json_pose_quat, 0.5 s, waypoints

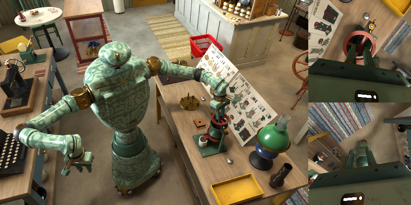R 385 -393 272, -1 1 -100, -64 -77 0, 34. L 534 371 254, 23 -1 -97, -3 -100 1, 23. Base. Camera 996 -389 1174, -60 40 -69, 59 81 -4
{"right": {"position": [0.385, -0.393, 0.272], "rotation": [0.002, -0.941, 0.338, 0.004], "gripper": 0.034}, "left": {"position": [0.534, 0.371, 0.254], "rotation": [0.005, 0.993, -0.013, 0.118], "gripper": 0.023}, "base": [0.000, 0.000, 0.000]}

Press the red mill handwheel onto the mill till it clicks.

{"right": {"position": [0.385, -0.392, 0.272], "rotation": [0.001, -0.941, 0.338, 0.004]}, "left": {"position": [0.535, 0.371, 0.244], "rotation": [0.005, 0.993, -0.012, 0.116], "gripper": 0.000}}
